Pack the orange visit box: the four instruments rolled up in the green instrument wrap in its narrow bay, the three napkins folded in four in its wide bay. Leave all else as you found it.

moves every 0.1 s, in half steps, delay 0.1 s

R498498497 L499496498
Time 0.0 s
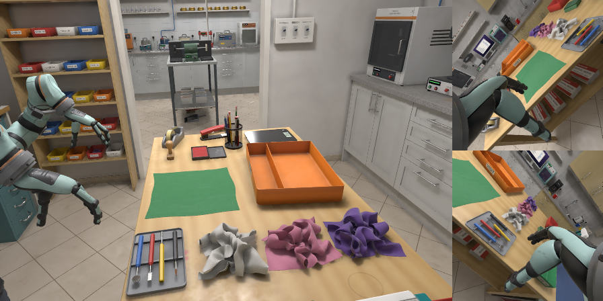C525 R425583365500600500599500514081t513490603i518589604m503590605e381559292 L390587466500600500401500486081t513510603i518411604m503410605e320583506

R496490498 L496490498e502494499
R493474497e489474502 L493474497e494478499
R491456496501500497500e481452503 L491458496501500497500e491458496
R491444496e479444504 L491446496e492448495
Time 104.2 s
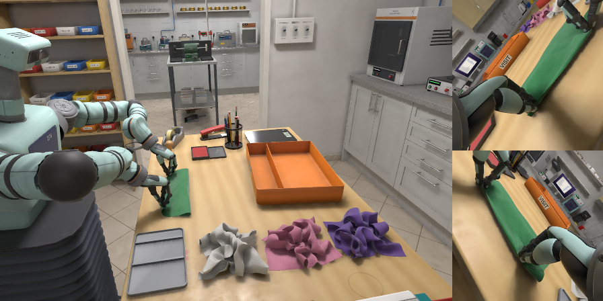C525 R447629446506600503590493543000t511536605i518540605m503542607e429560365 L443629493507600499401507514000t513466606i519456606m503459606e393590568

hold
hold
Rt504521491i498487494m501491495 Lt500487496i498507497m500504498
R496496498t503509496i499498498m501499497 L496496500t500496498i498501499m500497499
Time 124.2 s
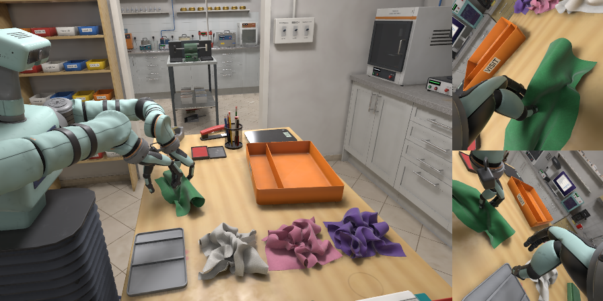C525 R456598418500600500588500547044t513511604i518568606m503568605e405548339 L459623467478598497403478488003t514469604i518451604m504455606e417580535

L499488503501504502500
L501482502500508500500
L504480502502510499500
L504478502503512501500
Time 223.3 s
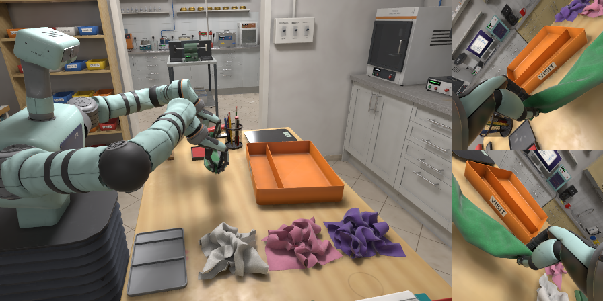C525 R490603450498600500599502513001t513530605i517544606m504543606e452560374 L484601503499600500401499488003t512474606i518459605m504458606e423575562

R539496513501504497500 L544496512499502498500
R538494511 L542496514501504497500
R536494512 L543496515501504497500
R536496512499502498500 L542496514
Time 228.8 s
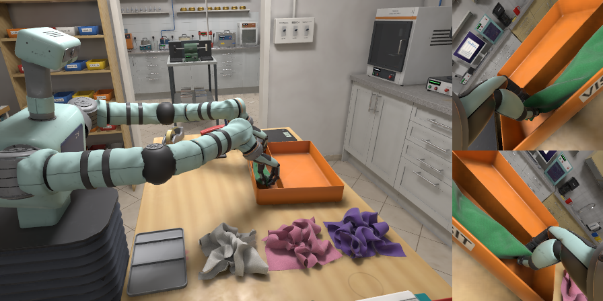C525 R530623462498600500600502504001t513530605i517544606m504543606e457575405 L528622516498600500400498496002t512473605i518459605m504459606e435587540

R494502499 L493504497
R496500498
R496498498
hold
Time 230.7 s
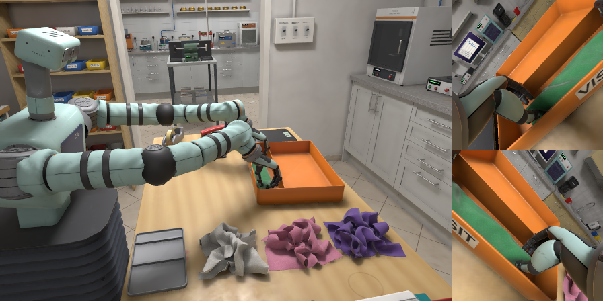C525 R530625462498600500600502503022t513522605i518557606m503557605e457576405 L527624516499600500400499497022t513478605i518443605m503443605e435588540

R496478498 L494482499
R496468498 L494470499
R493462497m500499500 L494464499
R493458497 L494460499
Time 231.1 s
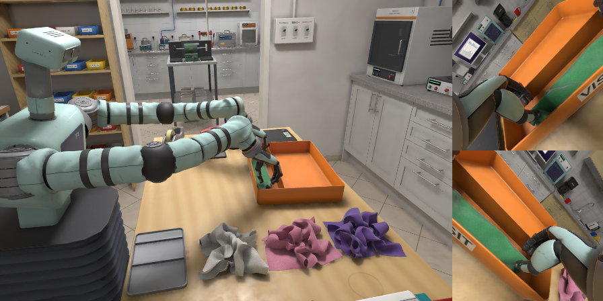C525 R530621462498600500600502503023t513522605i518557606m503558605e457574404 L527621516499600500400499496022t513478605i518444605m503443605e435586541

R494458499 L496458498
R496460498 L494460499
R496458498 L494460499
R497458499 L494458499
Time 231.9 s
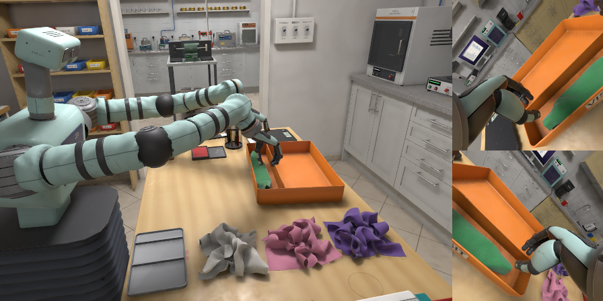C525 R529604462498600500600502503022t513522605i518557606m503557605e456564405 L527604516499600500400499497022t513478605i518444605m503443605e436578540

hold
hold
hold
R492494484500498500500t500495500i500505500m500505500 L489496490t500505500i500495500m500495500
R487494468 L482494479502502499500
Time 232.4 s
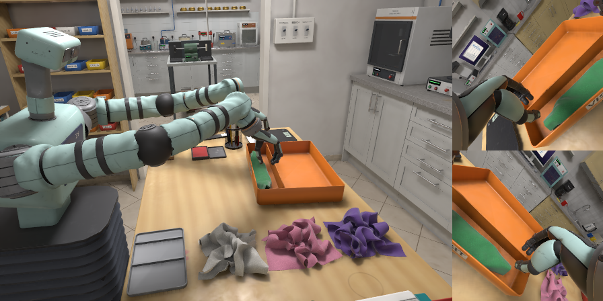C525 R529603462498600500600502503022t513522605i518557606m503557605e456563405 L527603516499600500400499497022t513478605i518444605m503443605e436578540

R481494452500496500500 L472494463502504499500
R477492439500496500500 L466494455500506500500
R477490434500496500500 L464494454500508500500
R477490434500496500500 L464492454500508500500
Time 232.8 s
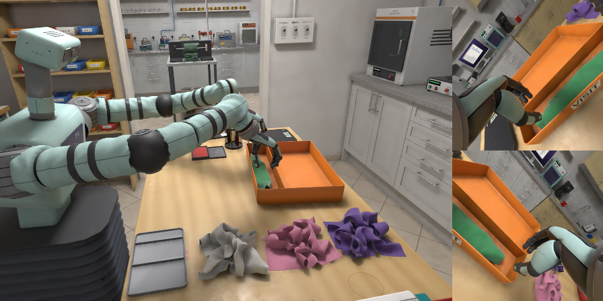C525 R526603452499600500600501506031t513517605i518562606m503561605e456562392 L522603509500600500400500499031t513483605i518439605m503438605e435579542

R477492434500494500500 L465492453498506501500
R477492434 L465494453498506501500e500494500
R479490433501496502500 L465494453500508500500e502496496
R479490433500494500500e481510441 L465492456500508500500
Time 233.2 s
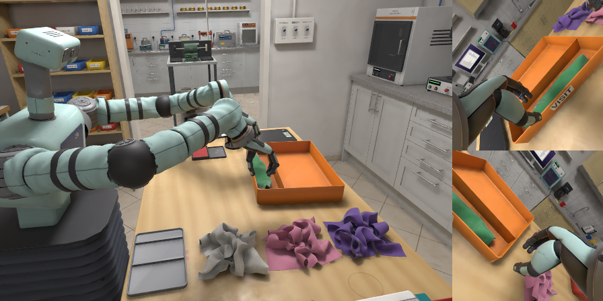C525 R521601438500600500600500509032t513517605i518562606m503561605e452561376 L515602499500600500400500504032t513483605i518439605m503438605e434579544

R478492436e479510445 L465494456500506500500
R479492437500496500500e478504450 L466494458500506500500
R482492450e480500461 L473494465500506500500
R486494464498498501500e484496475 L479496475498504501500
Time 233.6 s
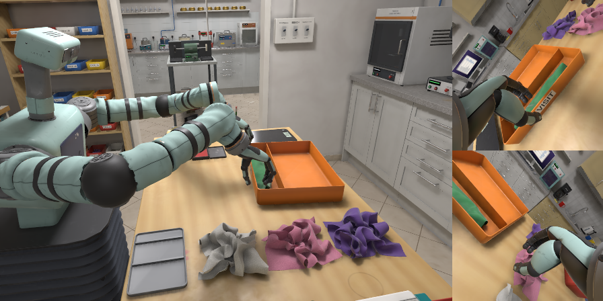C525 R517600424501600500599499513032t513517605i518562606m503561605e447562362 L508601489501600501400501509032t513483605i518439605m503438605e435579543

R492494484498498501500e494500490 L488496489
R496496498e499502498 L494496499
hold
hold
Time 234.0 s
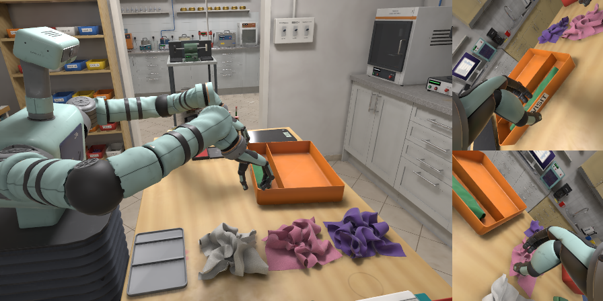C525 R515600419500600500599500514032t513517605i518562606m503561605e444561358 L505601485500600500401500511032t513483605i518439605m503438605e435579542

hold
R496496500
hold
R497496502
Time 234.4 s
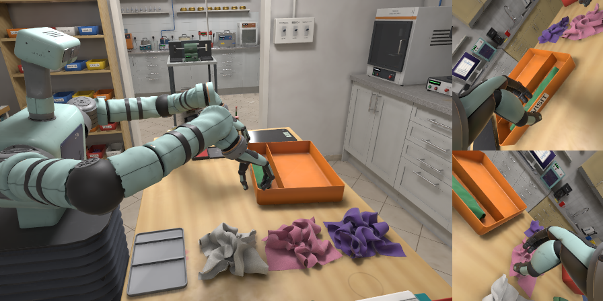C525 R516599419500600500599500514032t513517605i518562606m503561605e444561358 L505601485500600500401500511032t513483605i518439605m503438605e435579542

R498496504
hold
L497496502
R496496500
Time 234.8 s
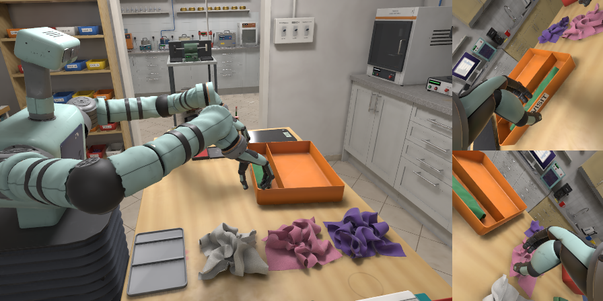C525 R516599419500600500599500514032t513517605i518562606m503561605e444561358 L505601485500600500401500511032t513483605i518439605m503438605e435579542

R492496495 L491498494500502500500
R484496486 L481498481500504500500
R474498474 L469498463500508500500
R466498462500498500500 L458498446500510500500
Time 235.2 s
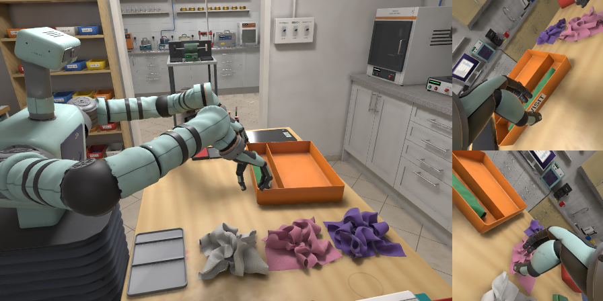C525 R514599417500600500599500514032t513517605i518562606m503561605e443561356 L503601483500600500401500513032t513483605i518439605m503438605e435579542

R459500455 L452500436500512500500
R458502453501498502500 L452500433500512500500
R458504453501498502500 L455502434500512500500
R458506453 L458504434500512500500
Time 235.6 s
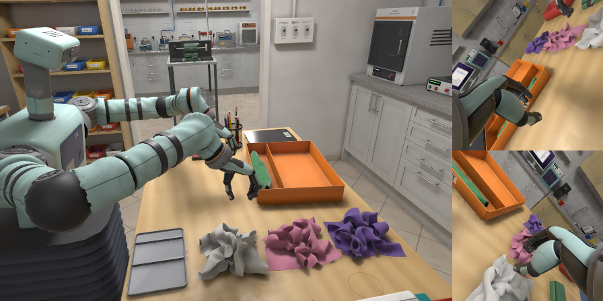C525 R505600407500600500599500516032t513517605i518562606m503561605e435560347 L493602469501600501402501522032t513483605i518439605m503438605e436579538

R458506453500498500500 L461506435498512501500
R458506453 L462506434498514501500
R455506453 L464506433500514500500
R455508453499498503500 L464508433500512500500
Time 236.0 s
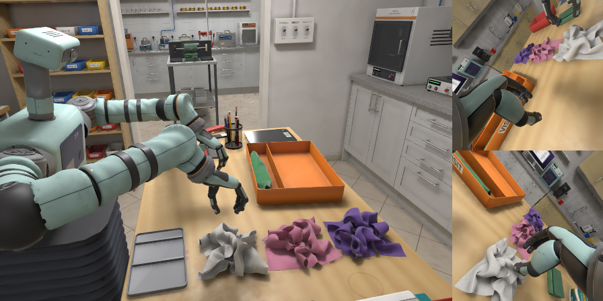C525 R498602398501600500599499517032t513517605i518562606m503561605e424560337 L486604455500600500405500530032t513483605i518439605m503438605e439579530

R457510451 L467510433498512501500
R456512450 L471512433498514501500
R456518450 L471516433500514500500
R456522450500498500500 L473518432499514498500
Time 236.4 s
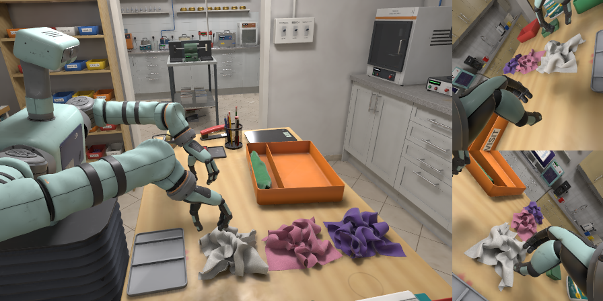C525 R487606385500600500598500518032t513517605i518562606m503561605e411557330 L479607438500600501409500541032t513483605i518439605m503438605e440580520

R455524448 L475520431499514498500
R455526448 L476524432498514501500
R459526455 L480524439500514500500
R468520466 L485518455499510498500
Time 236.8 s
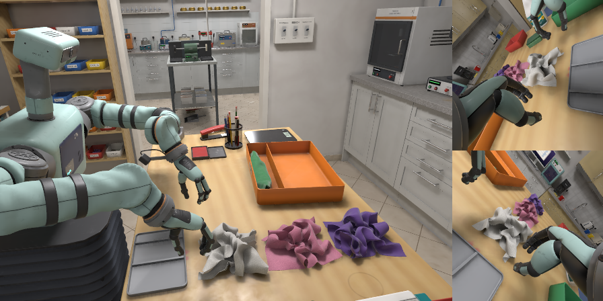C525 R478612373501600500598499518032t513517605i518562606m503561605e397553327 L474613423500600501413499550032t513483605i518439605m503438605e440583508

R480510480 L492508472497506499500
R490502492 L496502490
L497498499
hold
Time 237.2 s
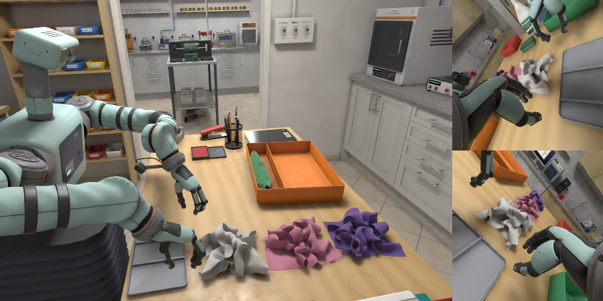C525 R474615369500600500598500519032t513517605i518562606m503561605e391551326 L473615417500600500416500554032t513483605i518439605m503438605e440584502

R497496502500498500500
hold
R498496501500500500500
L502500499500496500500t500496500i500501500m500501500
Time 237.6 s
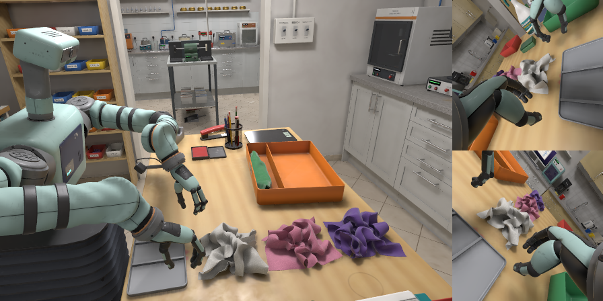C525 R474615369500600500598500519032t513517605i518562606m503561605e390551326 L473615417500600500416500554032t513483605i518439605m503438605e440584502

L508504495500490500500t500492499i500504500m500502500
L513510487500484500500t500497500i500501500m500501500
L520516480501478502500t500501500i500501500m500501500
L522518479501474502500
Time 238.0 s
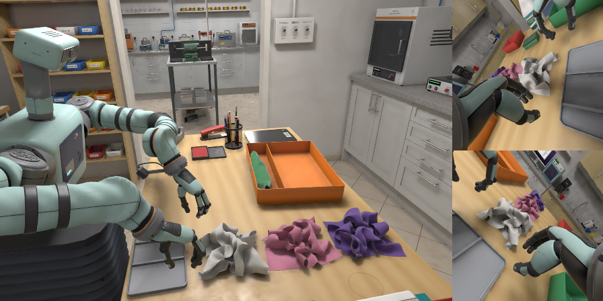C525 R474615369500600500598500519032t513517605i518562606m503561605e391551326 L475617415499600501411499546025t513478604i518441605m503440605e439584499

L520520480500472500500
L518520484500472500500e487488454
L513518487500474500500t500501500e487478458
L510518489500478500500e488478463
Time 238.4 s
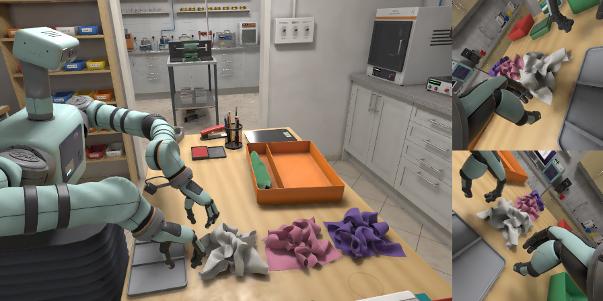C525 R474615369500600500598500519032t513517605i518562606m503561605e391551326 L480622410497600501404497529027t513480605i518441605m503440605e436583489

L507522493500486500500
L507522496499490498500
L504520495499492498500e489522479
L501514497500494500500e489522483
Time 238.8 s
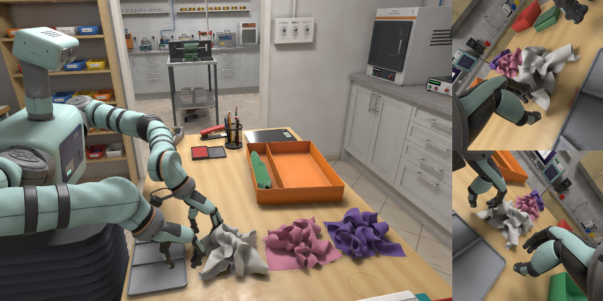C525 R474615369500600500598500519032t513517605i518562606m503561605e391551326 L482628408497600501401497515028t513481605i518441605m503440605e434581483

L497506499
hold
hold
L497496499499504498500
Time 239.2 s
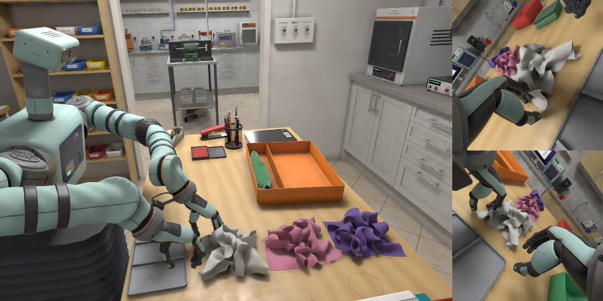C525 R474615369500600500598500519032t513517605i518562606m503561605e391551326 L483629407496600501401496514028t513481605i518441605m503440605e433584481

L497496495499508498500e498492497
L496498493499512498500e501484497
L497498492499516498500e502482499
L498498494500518500500e502488499
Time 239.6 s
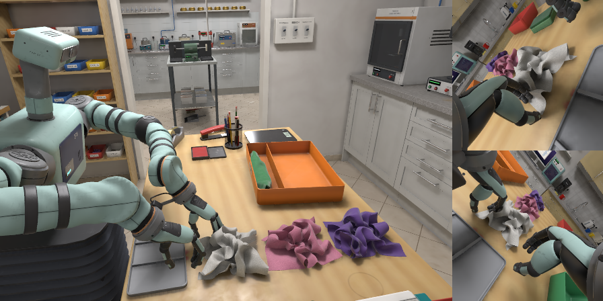C525 R474615369500600500598500519032t513517605i518562606m503561605e391551326 L482630406498600501402498521028t513481605i518441605m503440605e433582481

L498498497500514500500
L497502499499508498500e500496500
L497502502e500492496
hold
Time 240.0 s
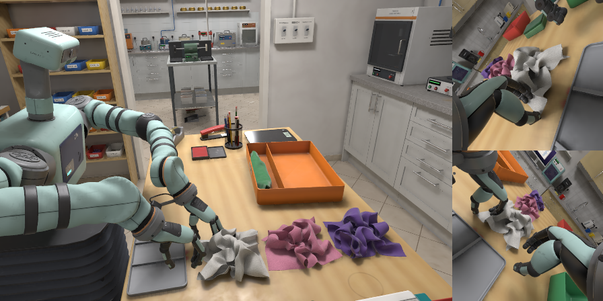C525 R475615369500600500598500519032t513517605i518562606m503561605e391551326 L483631405498600501404498529028t513481605i518441605m503440605e434580482

L497498502
hold
Li500499500
Lt500497500i500502500m500503500
Lt500495500i500505500m500505500
Lt500495500m500505500
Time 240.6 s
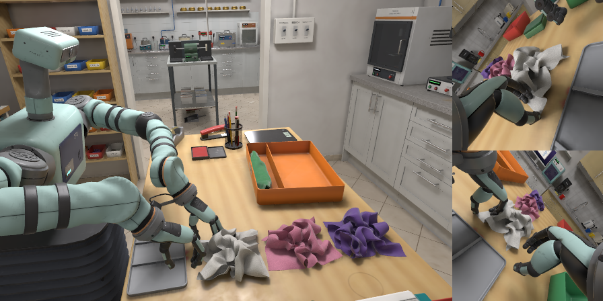C525 R474615369500600500598500519032t513517605i518562606m503561605e391551326 L483631405498600500404498529027t513481605i518441605m503441605e434579482

Lt500495500i500505500m500505500
Lt500496500i500505500m500505500
Lt500496500i500505500m500505500
Lt500496500i500505500m500505500
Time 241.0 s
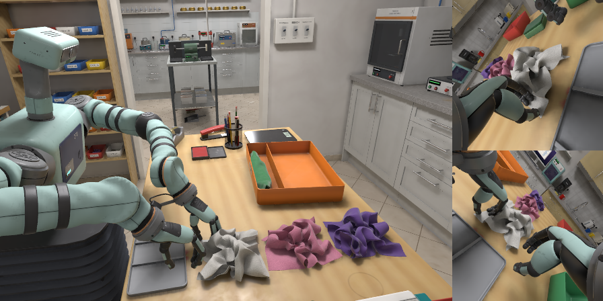C525 R474615369500600500598500519032t513517605i518562606m503561605e391551326 L483631405498600500404498529015t513475605i518447605m503447605e434579482

Lt500495500i500505500m500505500
Lt500495500i500505500m500505500
Lt500495500i500505500m500505500
Lt500495500i500506500m500505500
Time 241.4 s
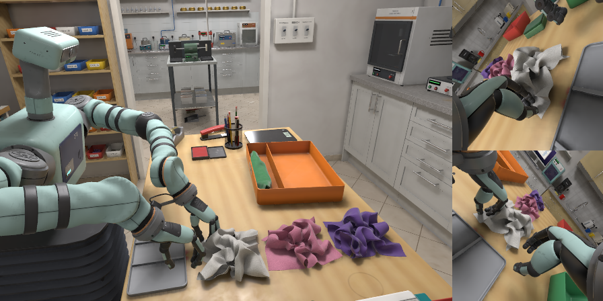C525 R474615369500600500598500519032t513517605i518562606m503561605e391551326 L483631405498600500404498529004t513470605i518453606m503453605e434579482

Lt500495500i500506499m500506500
Lt500494500i500506499m500506500
Lt500493499
Li499503499m500502499
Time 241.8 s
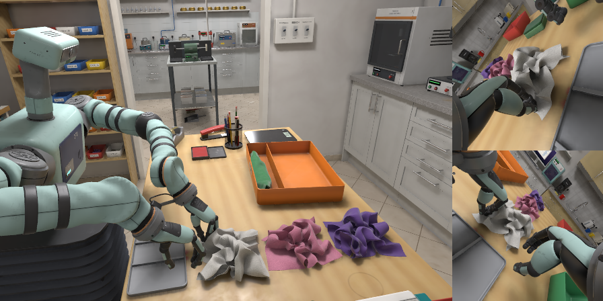C525 R474615369500600500598500519032t513517605i518562606m503561605e391551326 L483631405498600500404498529000t513466605i518457606m503458606e434579482

Lt501490497i499506498m500503498
Lt501486495i499508497m501504498
hold
hold
hold
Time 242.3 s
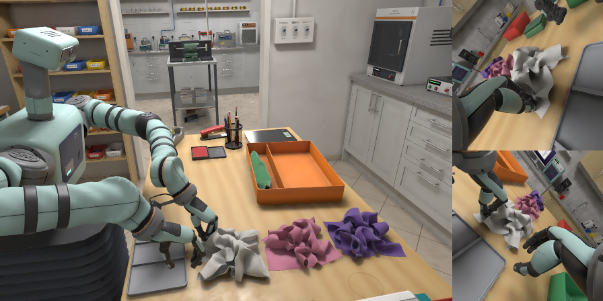C525 R474615369500600500598500519032t513517605i518562606m503561605e391551326 L483631405498600501404498529000t512464605i519459605m504461605e434579482

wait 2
L497494502
L497490502e500488496
L498486504e500480496
L496484505e500482500
L495482508e502480499
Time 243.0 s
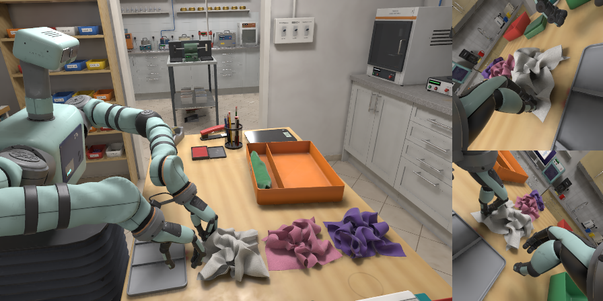C525 R475615369500600500598500519032t513517605i518562606m503561605e391551326 L483630405498600501404498529000t513463605i519459605m504462605e434577482

L495484508t500500499i499500500m499497500e501484502
L496484509e502484503
L496486512e503486508
L494486513t500497499i499502499m500499500e504488510
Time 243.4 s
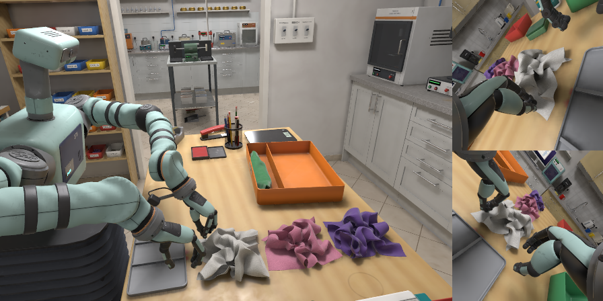C525 R474615369500600500598500519032t513517605i518562606m503561605e391551326 L482627406498600500404498529000t513465605i519457606m503460605e435572483

L494488516t500496499
L495492515
L496492512
Lt501496499
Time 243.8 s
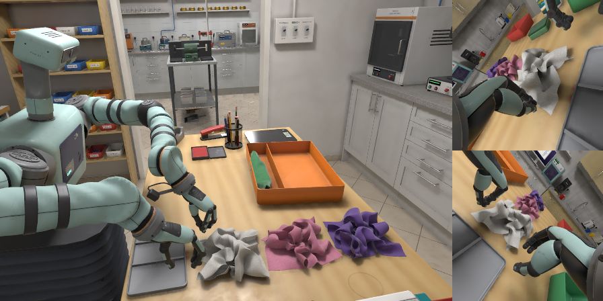C525 R474615369500600500598500519032t513517605i518562606m503561605e391552326 L482625408499600500404498529000t512465605i518459605m503459605e436570486

hold
Lt501497499
hold
Li500499500
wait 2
Lt500496499
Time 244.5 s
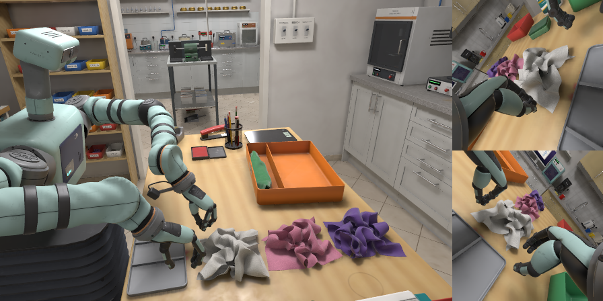C525 R474615369500600500598500519032t513517605i518562606m503561605e391551326 L482625409498600501404498529000t512466605i519459605m503459605e436570487

hold
Lt500497499
Li501499500
hold
hold
hold
Lt500498499
hold
hold
Lt500497499i500499500
Lt500496499
hold
hold
hold
Lt500497499
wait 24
L496498498500502500500t500499499i501498500m500499500
L495498496500504500500t500506500i502491502m500493501
L495500492499508498500t500514500i501484501m500485500
L494502490498510497500t500516500i501481501
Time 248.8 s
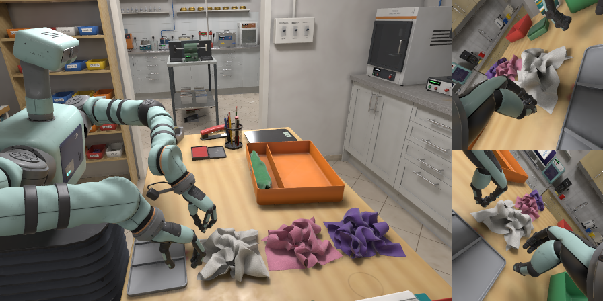C525 R474615369500600500598500519032t513517605i518562606m503561605e391552326 L481625408498600501405498531000t511468604i519456606m503455606e436570487

L495504492499510498500i500484500m500488500
L496506493499510498500i499493499
L496506493498510497500t501502500
L495506496498510497500t501500500i499501499
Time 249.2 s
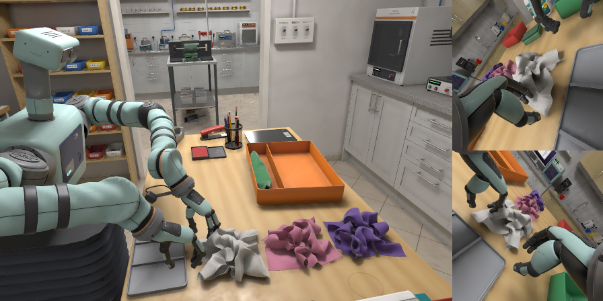C525 R474615369500600500598500519032t513517605i518562606m503561605e391551326 L481627406500600500408500539029t511482604i519439606m503441606e436572486

L496506498
L496508498500502500500e495498489
L496506498t501499500i499501500e494492487
L497502499e496494490
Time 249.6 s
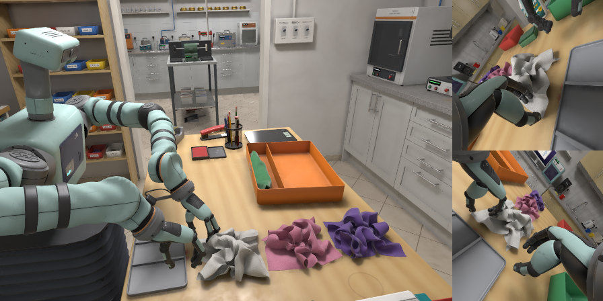C525 R475615369500600500598500519032t513517605i518562606m503561605e391551326 L481629405501600499409501542029t512482604i518440606m503440606e436572486

L498500501e497498492
hold
hold
hold
hold
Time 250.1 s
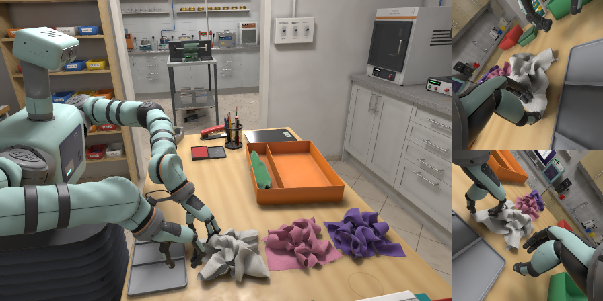C525 R474615369500600500598500519032t513517605i518562606m503561605e391551326 L481630404501600499409501542028t513481604i518441606m503440606e435571485

L497500502
L497502502
L497502502
L497502502
hold
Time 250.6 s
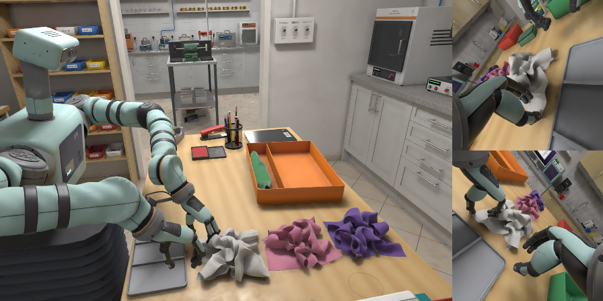C525 R474615369500600500598500519032t513517605i518562606m503561605e391551326 L481630404501600499409501542028t513481604i518441606m503440606e435572485

L497500502
hold
Li500499499
Lt500498501i500504500m500503500
Lt500496500i500505500m500505500
Lt500495500m500505500
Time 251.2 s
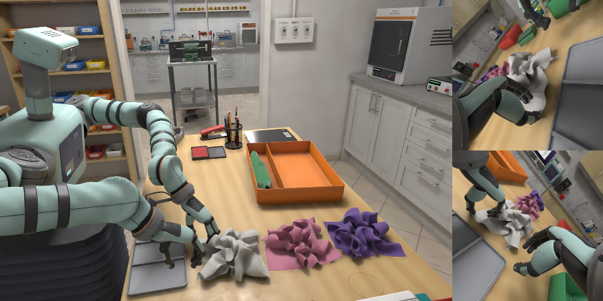C525 R474615369500600500598500519032t513517605i518562606m503561605e391551326 L480631404501600499409501542026t513480605i518442605m503442605e435572485

Lt500494500i500504500m500505500
Li500503500
Lt500497499i500503499
Lt501493498i500506499m500503499
Lt501489497i500508498m500504498
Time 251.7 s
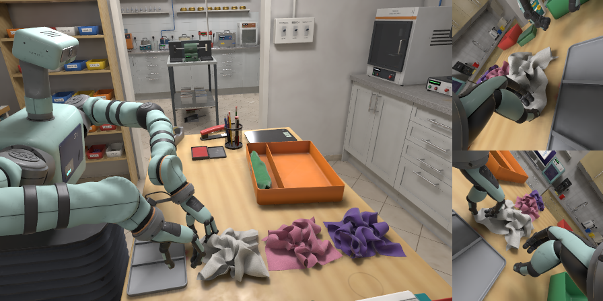C525 R474615369500600500598500519032t513517605i518562606m503561605e391551326 L480631404501600499409501542016t513476605i518447605m503447605e435572485

hold
hold
Lt500499500i500501500m500501500
Lt500501501i500500501m500501501
Lt499502501i500499501
